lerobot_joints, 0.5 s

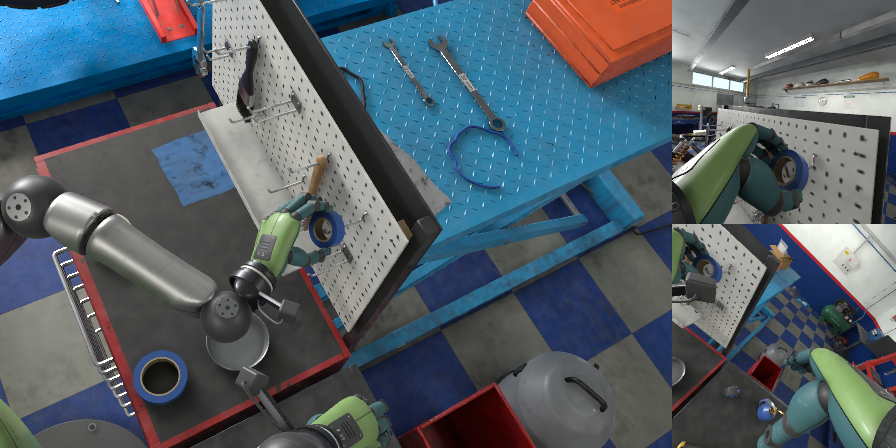R joints 159 60 -109 90 -80 104 -143, 427 -384 544, 0 0 -100, 98 -21 0, 96, tips 15 -12 123, 21 106 124, 4 106 125, -13 107 122, -28 104 102. L joints 123 -9 -97 69 -142 89 -49, 648 -155 505, 84 -22 -50, -51 -65 -56, 53, tips 15 -13 124, 21 -81 125, 4 -81 125, -13 -74 121, -28 -76 109. Camera 225 -374 1401, 44 21 -88, 69 -70 18
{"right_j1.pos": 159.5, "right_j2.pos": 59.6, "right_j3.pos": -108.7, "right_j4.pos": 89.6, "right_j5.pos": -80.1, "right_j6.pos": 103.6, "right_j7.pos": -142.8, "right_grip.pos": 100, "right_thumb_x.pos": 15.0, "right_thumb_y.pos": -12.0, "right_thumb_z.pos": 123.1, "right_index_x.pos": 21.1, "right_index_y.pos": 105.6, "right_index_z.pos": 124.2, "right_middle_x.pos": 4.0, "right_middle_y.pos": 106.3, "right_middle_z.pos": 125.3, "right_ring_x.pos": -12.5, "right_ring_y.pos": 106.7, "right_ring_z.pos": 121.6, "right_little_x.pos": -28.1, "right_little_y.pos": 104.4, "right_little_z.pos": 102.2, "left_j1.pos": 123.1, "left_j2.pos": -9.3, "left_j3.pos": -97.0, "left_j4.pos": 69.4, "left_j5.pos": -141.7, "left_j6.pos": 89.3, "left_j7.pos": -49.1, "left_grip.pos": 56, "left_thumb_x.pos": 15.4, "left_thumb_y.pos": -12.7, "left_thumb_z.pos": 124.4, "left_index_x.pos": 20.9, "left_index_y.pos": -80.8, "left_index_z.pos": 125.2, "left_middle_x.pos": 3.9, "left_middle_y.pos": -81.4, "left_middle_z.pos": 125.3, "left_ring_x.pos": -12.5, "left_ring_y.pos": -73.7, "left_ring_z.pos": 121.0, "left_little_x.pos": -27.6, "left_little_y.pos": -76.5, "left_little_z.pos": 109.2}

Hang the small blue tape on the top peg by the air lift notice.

{"right_j1.pos": 159.5, "right_j2.pos": 59.6, "right_j3.pos": -108.7, "right_j4.pos": 89.7, "right_j5.pos": -80.1, "right_j6.pos": 103.6, "right_j7.pos": -142.8, "right_grip.pos": 100, "right_thumb_x.pos": 14.9, "right_thumb_y.pos": -12.0, "right_thumb_z.pos": 123.1, "right_index_x.pos": 21.1, "right_index_y.pos": 105.6, "right_index_z.pos": 124.3, "right_middle_x.pos": 3.9, "right_middle_y.pos": 106.3, "right_middle_z.pos": 125.3, "right_ring_x.pos": -12.6, "right_ring_y.pos": 106.7, "right_ring_z.pos": 121.6, "right_little_x.pos": -28.1, "right_little_y.pos": 104.4, "right_little_z.pos": 102.2, "left_j1.pos": 117.0, "left_j2.pos": -10.4, "left_j3.pos": -102.9, "left_j4.pos": 71.6, "left_j5.pos": -161.6, "left_j6.pos": 91.6, "left_j7.pos": -32.8, "left_grip.pos": 40, "left_thumb_x.pos": 16.2, "left_thumb_y.pos": -35.6, "left_thumb_z.pos": 120.4, "left_index_x.pos": 20.2, "left_index_y.pos": -66.6, "left_index_z.pos": 123.2, "left_middle_x.pos": 3.9, "left_middle_y.pos": -72.9, "left_middle_z.pos": 123.6, "left_ring_x.pos": -12.4, "left_ring_y.pos": -71.8, "left_ring_z.pos": 120.6, "left_little_x.pos": -27.5, "left_little_y.pos": -76.9, "left_little_z.pos": 109.3}
